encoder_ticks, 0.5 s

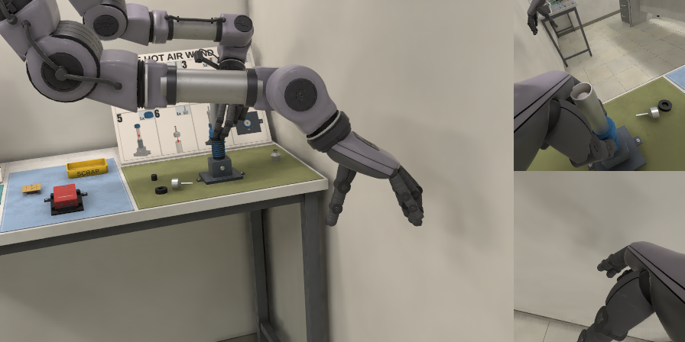R joints 21 -12 61 -16 -46 8, 601 -164 113, 0 0 -100, 100 0 0, 96, tips 15 -12 123, 26 105 124, 5 106 125, -16 106 122, -40 102 103. L joints 15 32 63 66 -100 -84, 367 425 116, -33 -4 -94, -21 98 3, 31, tips 16 -24 124, 22 -69 125, 5 -69 125, -12 -43 56, -28 -40 51. Torso joints 654. Base. Camera 412 -1050 477, 3 95 -30, 100 -5 -7
2286,1913,2747,1865,1523,2138,96,15,-12,123,26,105,124,5,106,125,-16,106,122,-40,102,103,2224,2409,2770,2803,910,1094,31,16,-24,124,22,-69,125,5,-69,125,-12,-43,56,-28,-40,51,654,0,0,2048

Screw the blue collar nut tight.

2287,1913,2748,1868,1522,2137,96,15,-12,123,26,105,124,5,106,125,-16,106,122,-40,102,103,2288,2362,2701,2693,822,955,36,15,-20,124,23,-73,125,5,-73,125,-12,-42,56,-27,-40,51,654,0,0,2048
